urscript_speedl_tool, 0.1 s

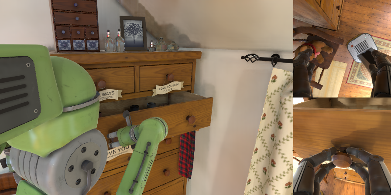R -123 380 708, -58 46 67, 75 0 66, 20, tips 20 -18 146, 18 17 144, -18 20 146, -18 -21 146. L -455 522 608, 8 99 7, 65 0 -76, 126, tips 18 74 147, 18 -74 147, -18 -74 147, -18 74 147. Camera 1608, 0 28 96, 100 -1 0

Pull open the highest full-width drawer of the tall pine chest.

speedl(in_tool([-0.085, -0.038, -0.164, 0.00, 0.00, 0.00]), a=5) # right
rq_move(246) # right
set_thumb([0.000, 0.000, 0.000]) # right
set_index([0.000, -0.019, -0.010]) # right
set_middle([0.000, 0.000, 0.000]) # right
set_ring([0.000, 0.000, 0.000]) # right
speedl(in_tool([-0.001, 0.005, -0.001, 0.00, 0.00, 0.00]), a=5) # left
rq_move(0) # left
set_thumb([0.000, 0.000, 0.000]) # left
set_index([0.000, 0.000, 0.000]) # left
set_middle([0.000, 0.000, 0.000]) # left
set_ring([0.000, 0.000, 0.000]) # left
